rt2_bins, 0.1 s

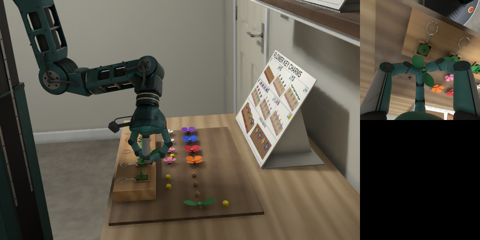R 399 -75 93, 0 0 -100, -10 100 0, 8, tips 0 -8 136, 19 11 136, -6 4 137. Base. Camera 707 -1031 592, -21 91 -36, 98 21 -5

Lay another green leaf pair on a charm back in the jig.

0 125 127 126 128 129 155 255 128 128 128 128 128 128 128 128 128 128 128 128
